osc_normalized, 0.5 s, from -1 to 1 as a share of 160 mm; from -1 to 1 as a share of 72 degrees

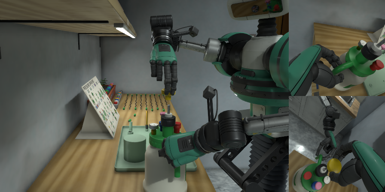R 418 120 340, -1 -1 -100, 15 99 -1, 33, tips 14 24 124, 24 71 125, 7 72 125, -10 42 56, -22 41 51. L 411 202 180, -22 -78 -58, -98 15 16, 21, tips 15 -29 124, 24 -64 126, 6 -65 125, -10 -41 66, -21 -39 59. Base. Camera 622 859 474, -17 -96 -20, -98 17 1

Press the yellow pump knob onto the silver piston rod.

[0.002, 0.000, -0.007, 0.000, 0.000, 0.000, 0.62, 0.007, 0.000, 0.000, 0.000, 0.000, 0.000, 0.000, 0.000, 0.000, 0.003, 0.009, -0.009, 0.000, 0.000, 0.000, 0.000, 0.000, 0.000, 0.000, 0.000, 0.000, 0.71, 0.000, -0.031, 0.000, 0.000, 0.034, 0.000, 0.003, 0.031, 0.000, 0.000, 0.000, 0.000, 0.000, 0.000, 0.000, 0.000, 0.000, 0.000]
